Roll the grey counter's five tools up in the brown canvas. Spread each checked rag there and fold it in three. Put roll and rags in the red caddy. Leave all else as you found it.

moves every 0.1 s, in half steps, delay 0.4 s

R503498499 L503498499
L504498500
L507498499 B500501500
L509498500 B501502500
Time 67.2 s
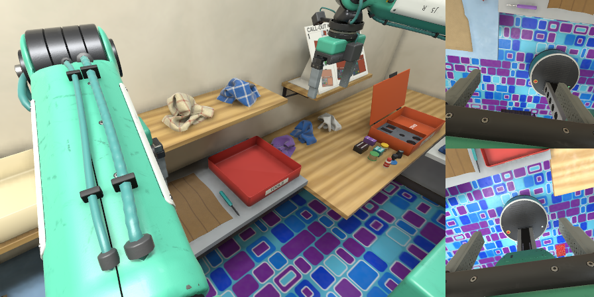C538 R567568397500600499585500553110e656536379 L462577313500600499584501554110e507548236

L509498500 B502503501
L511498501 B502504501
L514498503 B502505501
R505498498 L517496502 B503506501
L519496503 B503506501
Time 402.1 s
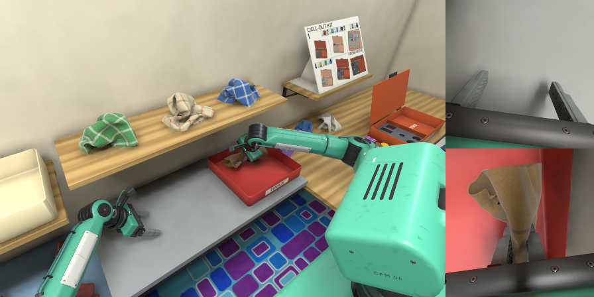C538 R523681466483588544447454571018e623641426 L437687383553575539559499420090e410650268

hold
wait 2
R501496498
R501494498502500501500
R500492500505500503500
R498488499509500505500e502492501
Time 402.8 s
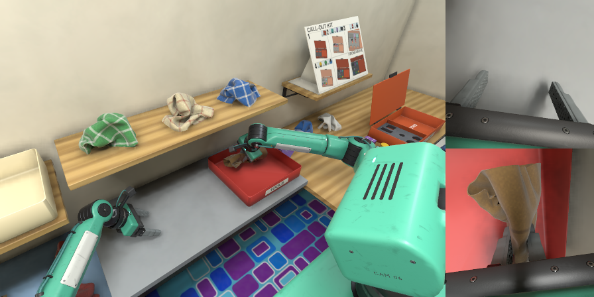C538 R523681466482588545448453571018e624641426 L437687383553575539559499420090e410650268

R497486501512500507500e504494500
R497482501514500507500
R496482500516500508500
R496482500516500508500
R496482500516500508500
R497482501516500508500
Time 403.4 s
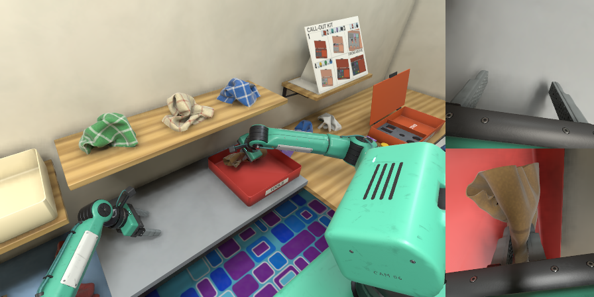C538 R522679466479583551450446567018e626640426 L437687383553575539559499420090e410650268

R497484501512500507500
R498486499511500506500
R498490499507500504500
hold
R501496498502500501500
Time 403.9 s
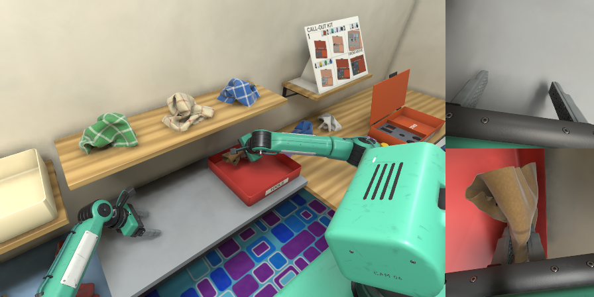C538 R521675466473574562454434559018e628641425 L437687383553575539559499420090e410650268

hold
hold
hold
hold
hold
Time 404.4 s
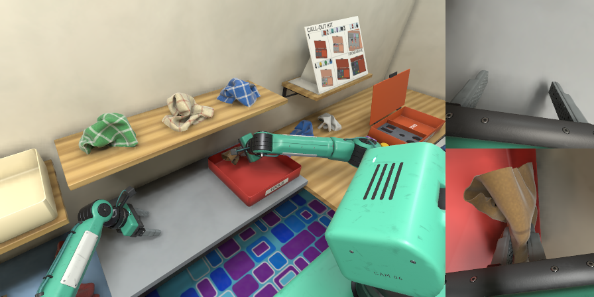C538 R520673467471570565456430556018e628642425 L437687383553575539559499420090e410650268

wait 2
R500498500
R502502501498500499500
R502506501
R503506504497500501500
R503508504497498501500
R503508504497498501500
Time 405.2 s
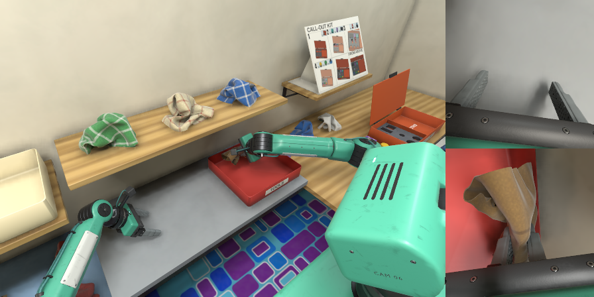C538 R520674467471570565456430556018e628642425 L437687383553575539559499420090e410650268

R504508502498498499500
R504508502496498498500
R503508504496500500500
R502508501494500499500
R503508499493498496500
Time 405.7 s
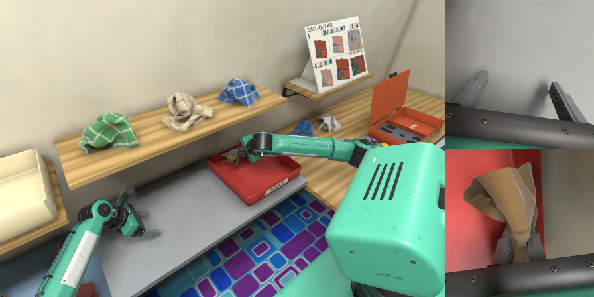C538 R520677468470572563455431557018e629643425 L437687383553576539559499420090e410650268

R503508495491498495500
R503508490485498494500
R506508489484498492500
R506508489484500492500e484490505
R505508487482500491500
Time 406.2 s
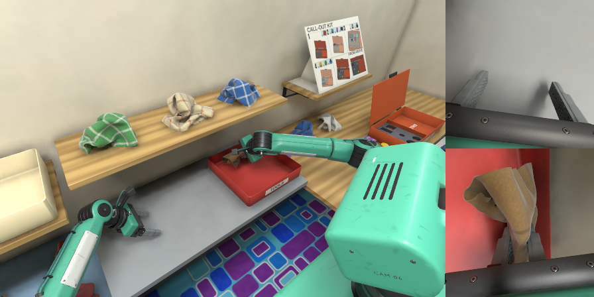C538 R521679469471576558453436561018e629643425 L437687383553576539559499420090e410650268

R505508487482498491500
R503506486483498493500
R503506486483500493500
R503504486482500491500
R502504488482498491500
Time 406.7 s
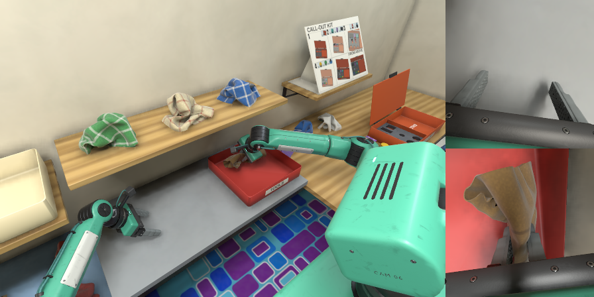C538 R522683466478587543447452570018e625641426 L437687383553576539559499420090e410650268

R500504487482498491500
R501504485484500492500
R501502485484500492500
R500502487481500492500
R499502488481500492500
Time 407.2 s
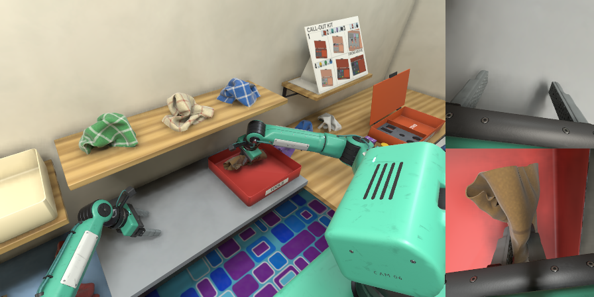C538 R522685463484594529444467576018e622641427 L437687383553576539559499420090e410650268

R500500491482500491500
R500498491483500489500
R499498493485500490500
R499500493485500490500
R499500493485500490500
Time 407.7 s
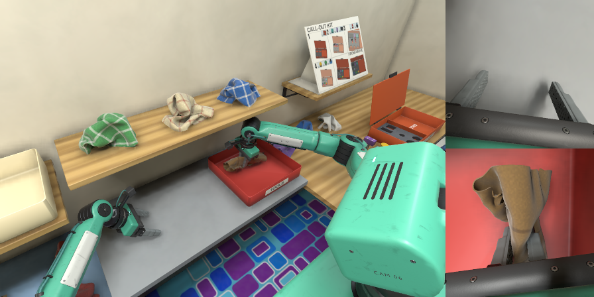C538 R522686460492599513442485580018e616641427 L437687383553576539559499420090e410650268

R498498495484500492500
R498496495486500493500
R500498496491500495500
R500498496495500497500
R504498497
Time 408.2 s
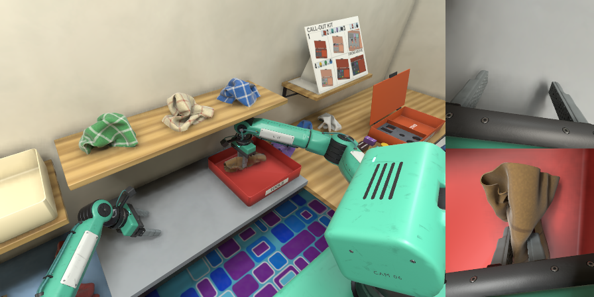C538 R521686458502600496441505581018e607640428 L437687383553576539559499420090e410650268

hold
hold
hold
hold
hold
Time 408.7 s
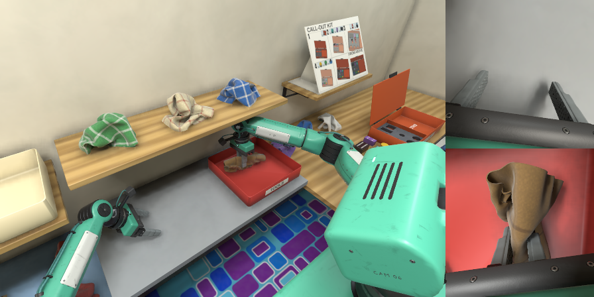C538 R521686458505599491441510580018e604639428 L437687383553575539559499420090e410650268

R500500500500500500510
R499500502500500500508
R498498504
R498500504
R498500504500500500504
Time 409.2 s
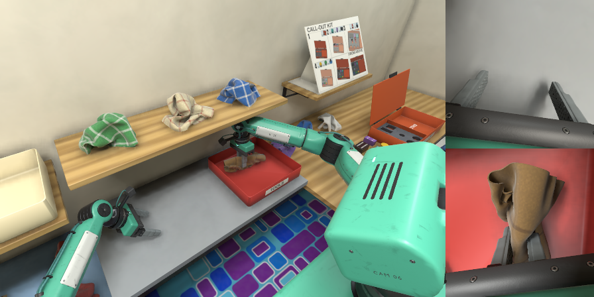C538 R521686458505599491441510580019e605639428 L437687383553575539559499420090e410650268

R498500504500500500508
R496500503
R499500502500500500504
R499500502
R498500504500500500504
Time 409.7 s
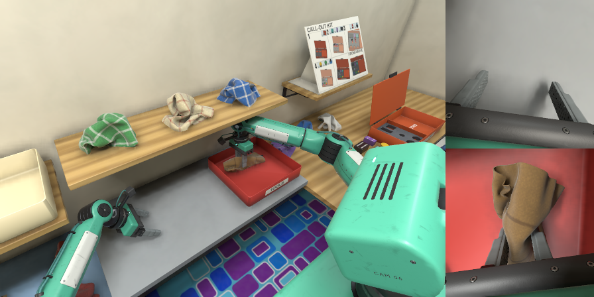C538 R520686459505599491441510580035e603639428 L437687383553575539559499420090e410650268

R498500504
R500500504500500500504
R500500504
R499500502500500500504
R499498502
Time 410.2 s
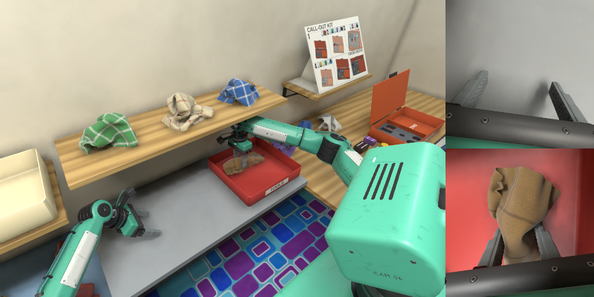C538 R519686460505599491441510580042e601639428 L437687383553575539559499420090e410650268

R498498504500500500503
R498498504
R497498501
hold
hold
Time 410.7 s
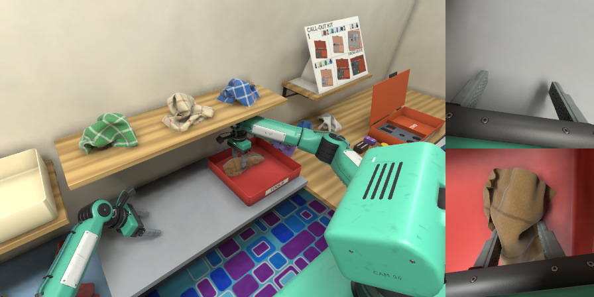C538 R519686462505599491441510580053e600639428 L437687383553575539559499420090e410650268

hold
hold
hold
R502498501
R499498502
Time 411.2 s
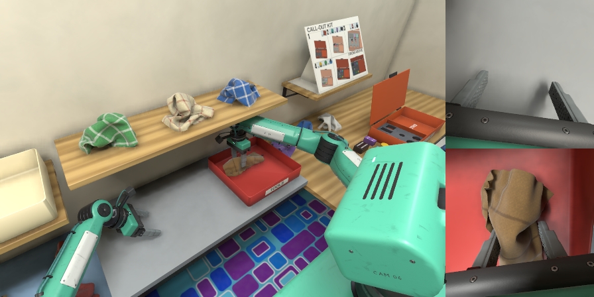C538 R518686462505599491441510580053e599639428 L437687383553575539559499420090e410650268

R499498502500500500497
R499498502
R498496504
R498496504
R499498502500500500497
R499498502
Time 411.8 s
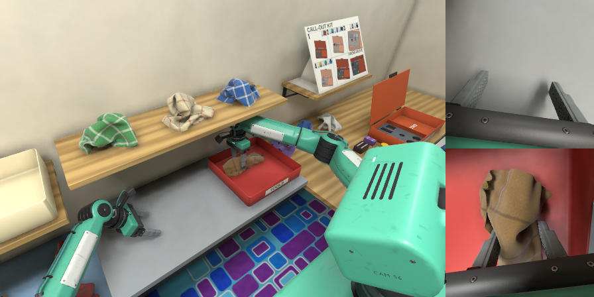C538 R518686463505599491441510580050e599639428 L437687383553575539559499420090e410650268

R498498504500500500497
R498498504
R497498501500500500497
R499498502
R499498502
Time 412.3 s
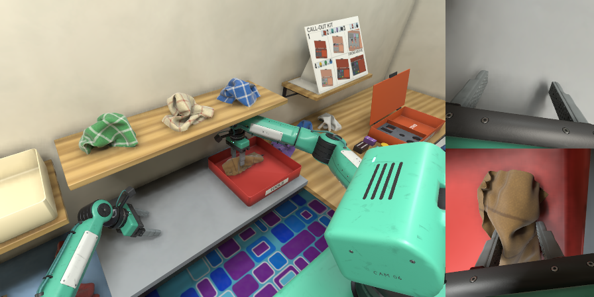C538 R517686464506599491441511580048e597638427 L437687383553575539559499420090e410650268

R500498500502500501500
hold
hold
R503498499500500500503
hold
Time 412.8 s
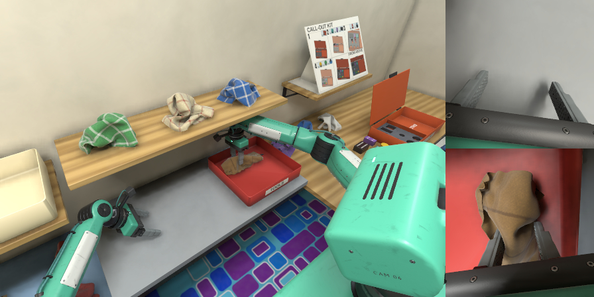C538 R516686465506599491441511580042e596638427 L437687383553575539559499420090e410650268

R501498498500500500497
hold
hold
hold
hold
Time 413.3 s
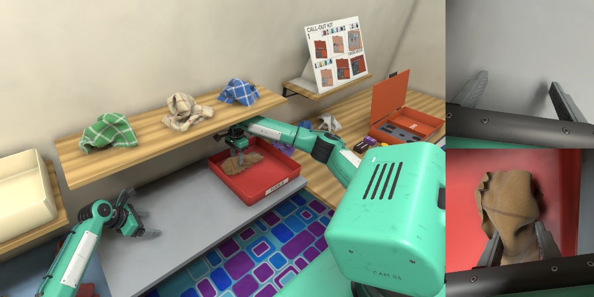C538 R516686465506599491441511580044e596638427 L437687383553575539559499420090e410650268

R503498499502500501506
R503496499505500503500
R502494496510500507500
R502492496515500510500
R503494499517500511500
R501494498517500511500
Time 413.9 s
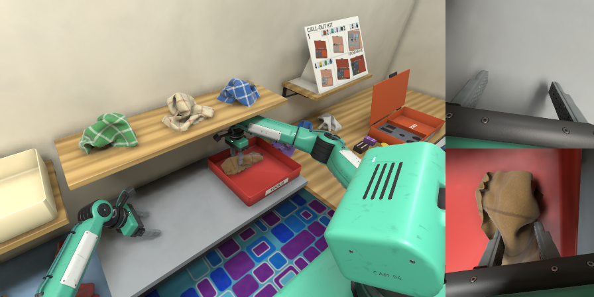C538 R516686465506599492441510580048e596638427 L437687383553575539559499420090e410650268

R501494498519500512500
R501492498519500512500
R503490499517500511500
R501488498517500511500
R501488498519500512500
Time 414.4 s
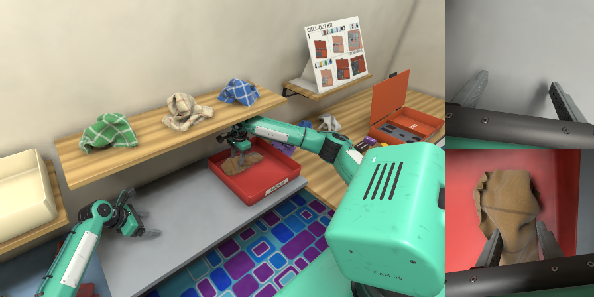C538 R516685465497600505441494581048e604639428 L437687383553575539559499420090e410650268

R500486500519500512500
R501484498517500511500
R503484499517500511500
R503484499519500512500
R504482497519500512500
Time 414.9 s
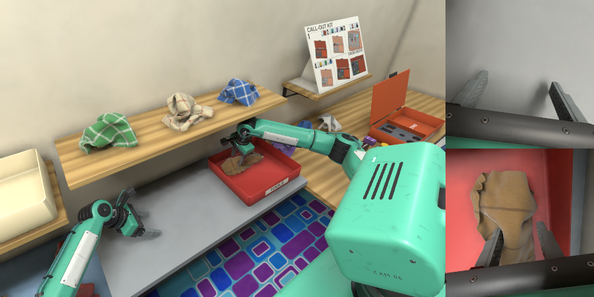C538 R516683465486596522443474578048e613639428 L437687383553575539559499420090e410650268

R503480495519500512500e522496498
R505480496517500511500
R507480490514500507500
R513480484511500506500
R519478476
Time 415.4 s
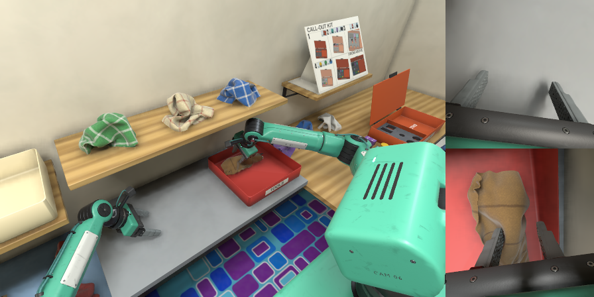C538 R516678464474588540447453571048e622639427 L437687383553575539559499420090e410650268

R526478468498500499500
R531478462495500497500
R532478460493500496500
R530478461493500496500
R526480464493500496500
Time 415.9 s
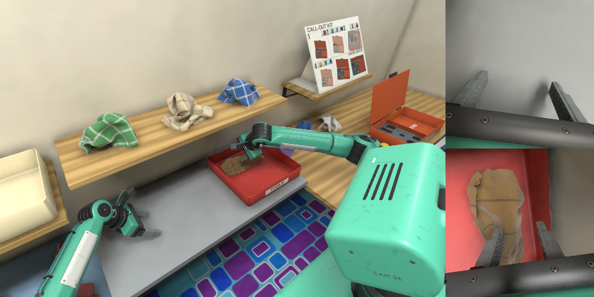C538 R520672460470582548450443566048e629638426 L437687383553575539559499420090e410650268

R520484475496500495500
R512490486
R506494494498500499500
R502498496
hold
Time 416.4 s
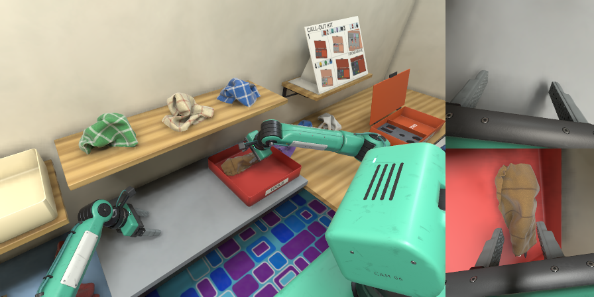C538 R527667451472586543449449569048e634636425 L437687383553575539559499420090e410650268

hold
hold
R504498500500500500493
R507498504e507494499
R514500512502500501493
R522500523
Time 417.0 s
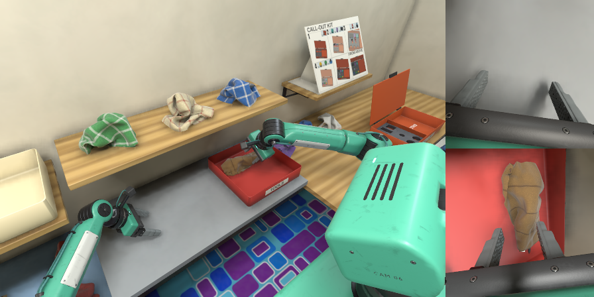C538 R528666450473587542448450569048e634636425 L437687383553575539559499420090e410650268

R532504530500500500493
R536504535
R538504538502500501493
R538502538
R537504538502500501493
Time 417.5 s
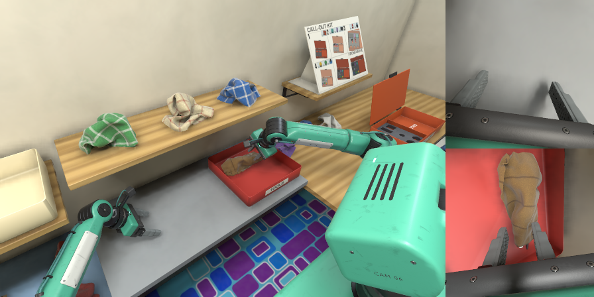C538 R532667453473586543448450569027e638635424 L437687383553575539559499420090e410650268

R534506538
R531510539502500501495
R528512542
R527514544502500501497e512498495
R524516540
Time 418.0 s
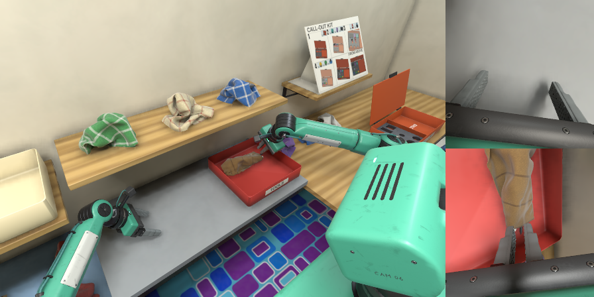C538 R543669466472586543448449569013e647635420 L437687383553576539559499420090e410650268

R521512534502500501500
R517510527
R511506517
R505502507
hold
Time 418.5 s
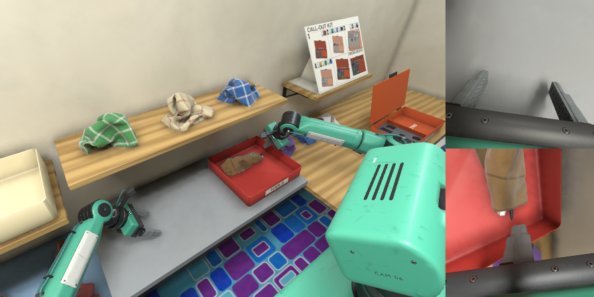C538 R549673476472585544449448568000e651635418 L437687383553576539559499420090e410650268

hold
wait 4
R500502500498500499500
R500510500497500496500
R500518500494500494500
R502522501489500494500
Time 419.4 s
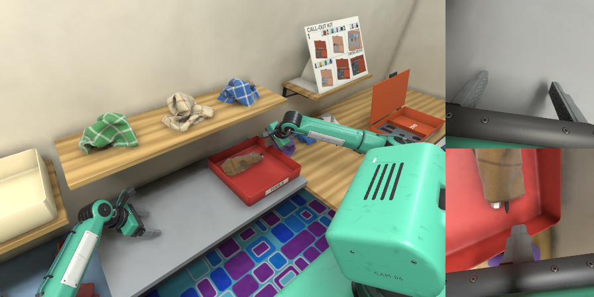C538 R551675480472585544449447568000e652636418 L437687383553576539559499420090e410650268

R503526504489500492500
R501528503487500491500
R500526500485500490500
R501522498481500488500
R501518498480500487500
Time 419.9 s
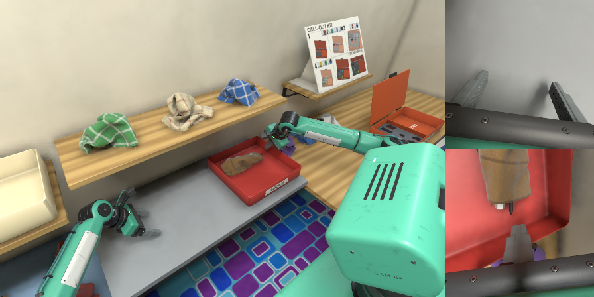C538 R551679481475589539447454571000e649636419 L437687383553576539559499420090e410650268

R501516498480500487500
R501516498480500487500
R501512498481500488500
R500508500485500490500
R501504498492500494500
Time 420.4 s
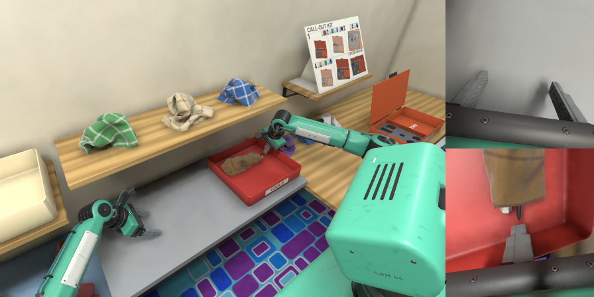C538 R551686481486596523443473577000e641638422 L437687383553576539559499420090e410650268

R499502497496500498500
hold
R501498498
hold
hold
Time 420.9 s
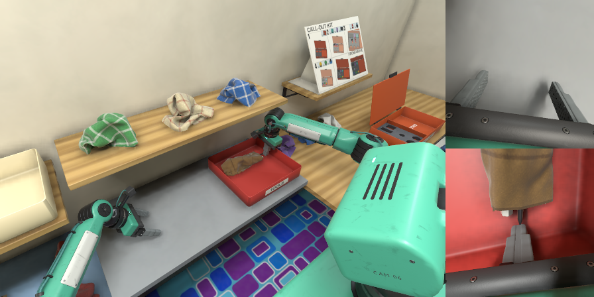C538 R551690481494599510441489580000e632638425 L437687383553576539559499420090e410650268

hold
R498498495
R497498494
R496498495
R494498494
R494498494
R497496494
R497496494
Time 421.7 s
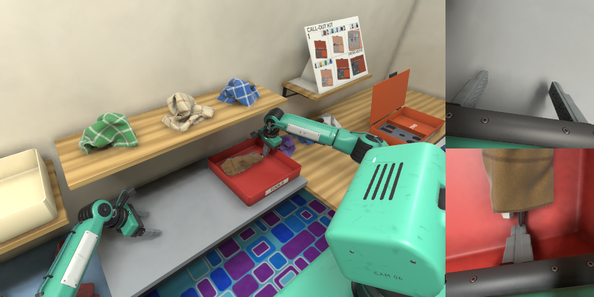C538 R551690481494599510441489580000e632638425 L437687383553576539559499420090e410650268

R496498495
R494498494
R495498493
R497498494
R496498495
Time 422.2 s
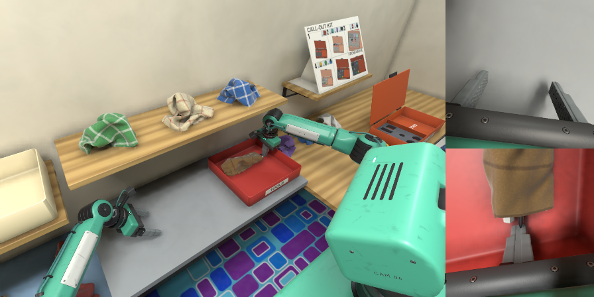C538 R549690480494599510441489580000e631639425 L438687383553576539559499420090e410650268

R496498495
R497498494
R497498494
R496498495
R496498495
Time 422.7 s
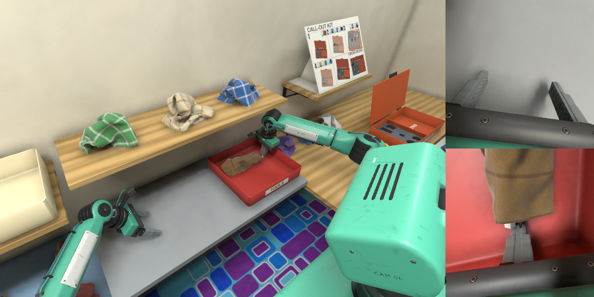C538 R548690479494599510441489580000e631639425 L438687383553576539559499420090e410650268

R497498494
R495496493
R495498493
R496498495
R496498495
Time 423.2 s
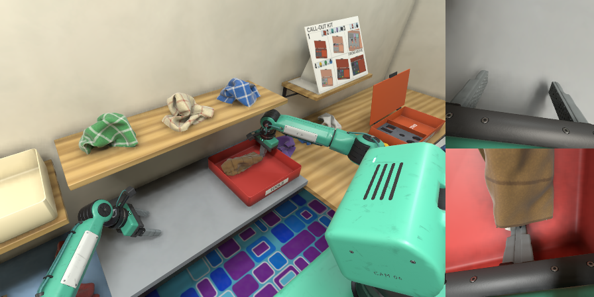C538 R546690478494599510441489580000e630639425 L437687383553576539559499420090e410650268

R496498495
R497498494
R497498494
R496498495
R494498494
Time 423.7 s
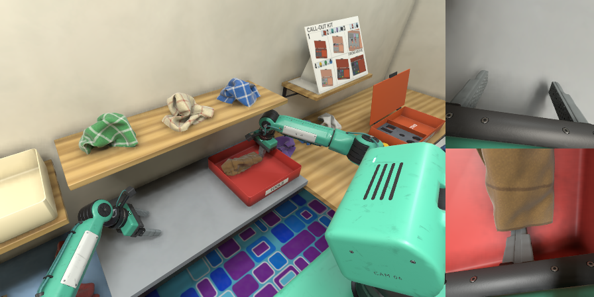C538 R545690477494599510441489580000e629639425 L437687383553576539559499420090e410650268

hold
hold
hold
hold
hold
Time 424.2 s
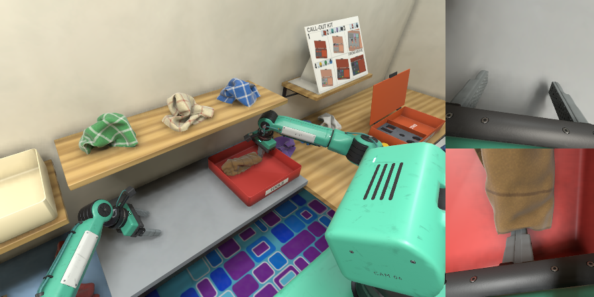C538 R544690476494599510441489580000e628639426 L437687383553576539559499420090e410650268

R501496498
R504494500504500502500
R506492501505500503500
R511488501509500505500
R512484502513500509500e528490494
R513478500519500512500
R514472496522498514500
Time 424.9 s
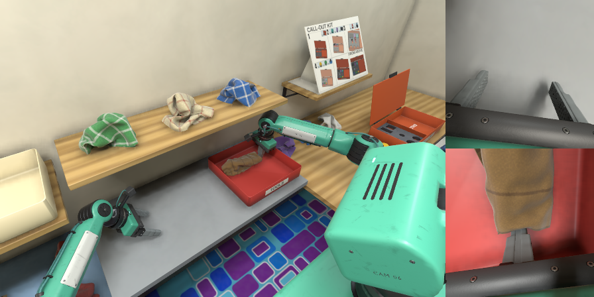C538 R544689476493599511441487580000e629639425 L437687383553575539559499420090e410650268

R515468488523496512500
R517464480522494509500
R521460468518488505500
R525456457515484501526
R527454449512480499500
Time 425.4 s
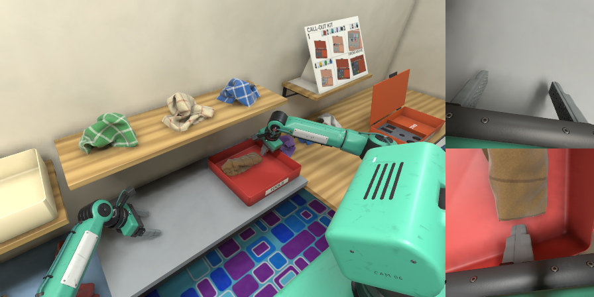C538 R547684476483595527442469576000e639637423 L437687383553575539559499420090e410650268

R526456446507478495500
R525460443504476488500
R525464441500472487500
R525468443499472486500
R524468445497472485500
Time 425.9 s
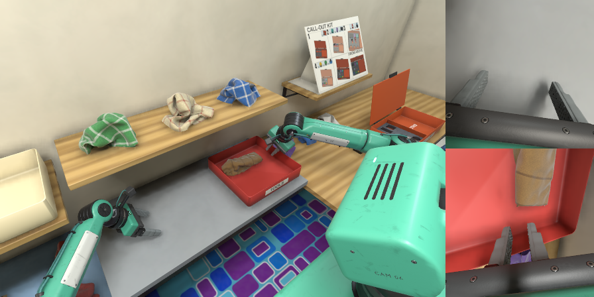C538 R554673465476590538434457561026e654634417 L438687383553575539559499420090e410650268

R522470446495470484500
R521470448496470482500
R520468454498470483500
R517466459499470486500
R514464465498470487500
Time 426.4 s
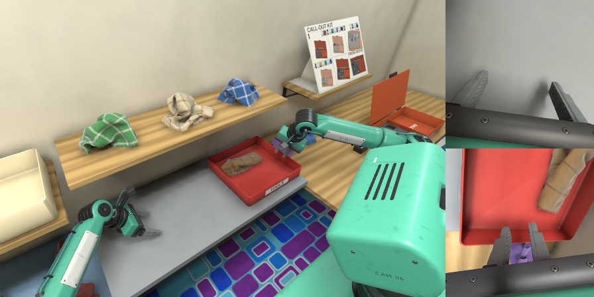C538 R560663450479592532415466541026e661630413 L438687383553576539559499420090e410650268

R510462472498470487500e494484506
R506458476498470487500e489484508
R504458480498470490500e485488508
R503458481498468490500e486490509
R505456482498468490500e484486509
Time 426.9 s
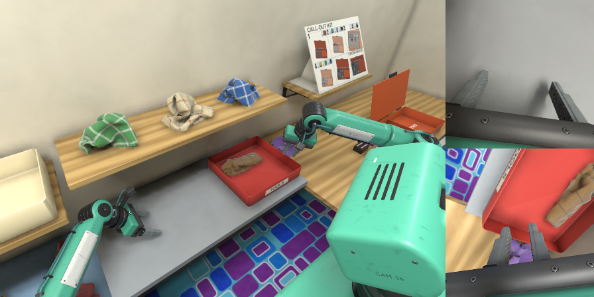C538 R565653439484596524403481511026e663625412 L438687383553576539559499420090e410650268

R504456484498468490500
R504458484500468491500
R504458484500468491500
R504456484499468488500
R503456486500470491500
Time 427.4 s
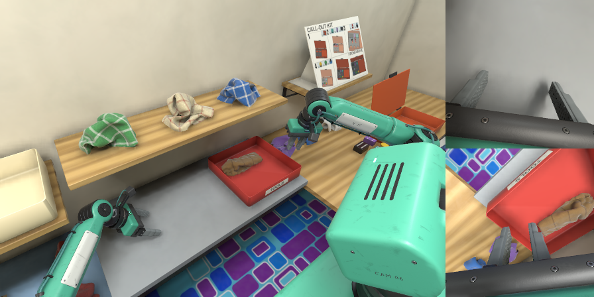C538 R566643434487597519402489484026e660622414 L438687383553576539559499420090e410650268

R501460489499472493500e486476506
R501474494500482496500e491484504
Re496496503
hold
hold
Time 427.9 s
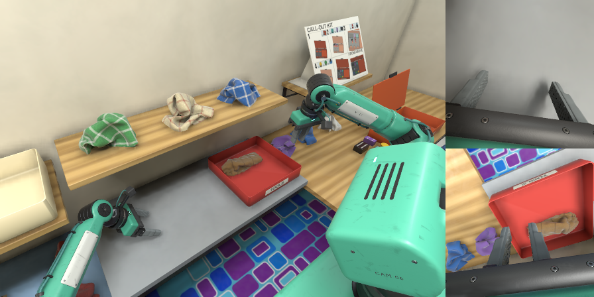C538 R567631431490598515411497455026e656619416 L437687383553576539559499420090e410650268

R500480496502486496500e492486503
R498460495501472494500e486472504
R497452494501468494500e487464502
R497452496503468495500e488464501
R496452498503468495500e488466501
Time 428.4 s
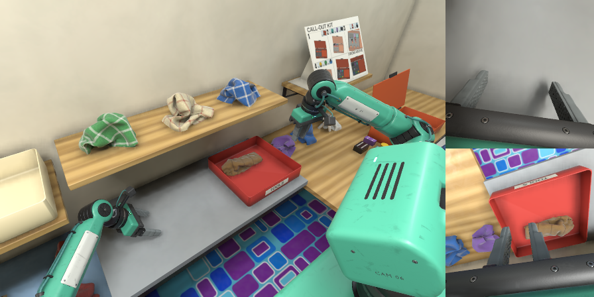C538 R567629431490598514414499449026e655616416 L438687383553576539559499420090e410650268

R496454498501468494500e484464501
R496454500501468494500e485462499
R496452500502466496500e486462497
R496452500502466496500e486462497
R495456502503468495500e484462496
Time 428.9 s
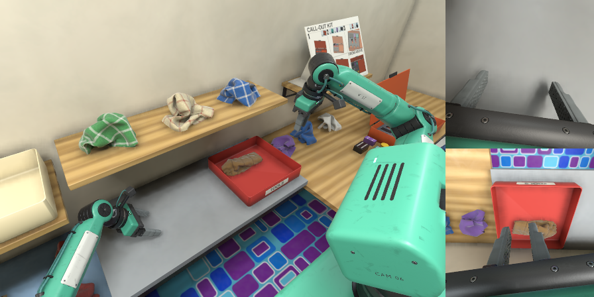C538 R566616430492599513434504425026e652607416 L438687383553576539559499420090e410650268

R490460506501468494500e481462497
R486464513500468496500e480462496
R480470521500468496500e474464498
R477476526500468496500e471466498
R473482533500468496500e466466500
